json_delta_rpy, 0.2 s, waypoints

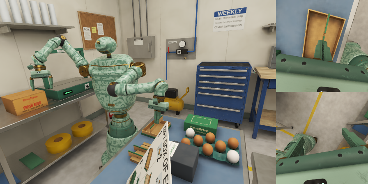R 436 -364 247, 29 15 -94, 43 -90 -1, 110. L 416 436 58, 23 -7 -97, -30 -95 0, 2. Base. Camera 1186 586 501, -90 -30 -31, -30 95 -6

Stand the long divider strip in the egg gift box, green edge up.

{"right": {"position": {"x": 0.1, "y": 0.0, "z": -0.1}}, "left": {"position": {"x": 0.9, "y": -0.5, "z": -3.2}, "rotation": {"roll": 0.0, "pitch": -0.1, "yaw": 0.0}, "grip": 0.00}, "base": {"forward": 0.1, "left": -0.1, "turn_left": 0.0}}
